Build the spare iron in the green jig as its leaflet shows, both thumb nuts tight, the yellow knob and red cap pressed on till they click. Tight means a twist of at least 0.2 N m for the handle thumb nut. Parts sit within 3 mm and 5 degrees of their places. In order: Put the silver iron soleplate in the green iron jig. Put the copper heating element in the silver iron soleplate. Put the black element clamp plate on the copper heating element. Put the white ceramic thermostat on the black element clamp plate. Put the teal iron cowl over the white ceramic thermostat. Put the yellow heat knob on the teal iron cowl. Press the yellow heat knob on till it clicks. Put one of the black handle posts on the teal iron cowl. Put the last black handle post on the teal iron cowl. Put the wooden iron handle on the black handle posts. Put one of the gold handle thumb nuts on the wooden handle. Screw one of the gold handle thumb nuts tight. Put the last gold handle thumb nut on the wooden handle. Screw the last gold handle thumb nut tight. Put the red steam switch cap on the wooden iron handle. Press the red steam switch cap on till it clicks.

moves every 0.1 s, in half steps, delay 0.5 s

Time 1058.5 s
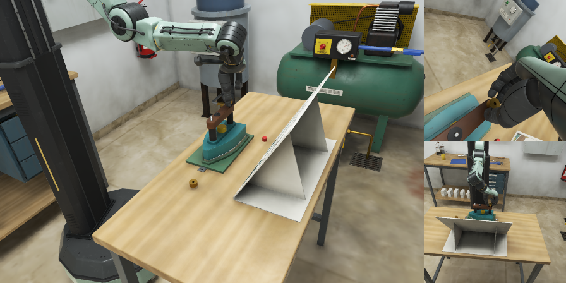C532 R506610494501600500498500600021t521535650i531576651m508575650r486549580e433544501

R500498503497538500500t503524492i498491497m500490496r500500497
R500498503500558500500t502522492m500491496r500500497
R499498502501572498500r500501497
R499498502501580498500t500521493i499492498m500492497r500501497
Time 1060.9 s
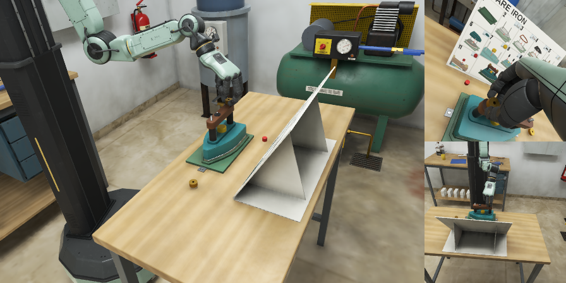C532 R506610494500600500571500429016t521538649i531574649m508573649r486552567e397568527

R498498499500580500500t500506499i499498500m500498500
R498498499499572502500t500499500i499501500m500501500
R498498499500524503500
R498498499502472501500t500500499i500501500m500501500
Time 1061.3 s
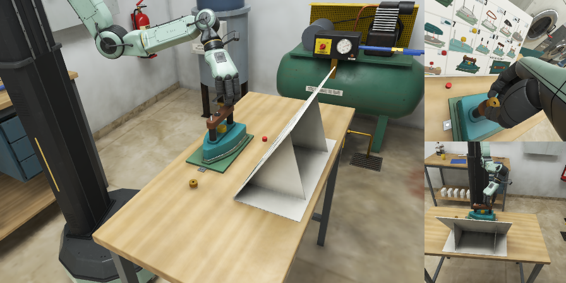C532 R506610494500600500523500403015t521539648i531573649m507573649r486552567e407565529

R496498499502440501500t500500499i500501500m500501500
R497498500500422500500t500498500i500504500m500503500
R500500500500418500500t500497500m500504500
R500502500500422500500t500497500m500503500
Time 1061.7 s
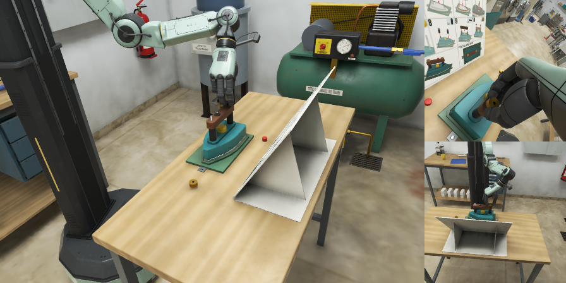C532 R506610494501600499473499404017t521537649i530574650m507573650r486552567e424557529

R500502500500424497500i501500500m500502500r500499501
R500500500500428497500t499499500i501500500r500498506
R500498500501432498500m500501500r500499507
R500498500501434498500i500501500m501501500r500500508
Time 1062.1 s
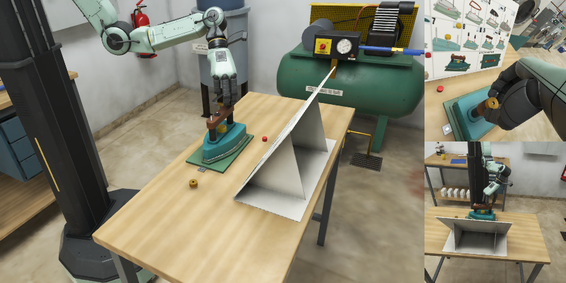C532 R505610494499600500518500402022t521535648i530577649m507576649r486552567e413562529

R500500500501438498500r500499506
R500500500501440498500r500498505
R502498501501438498500
R502498501501438498500r500500502
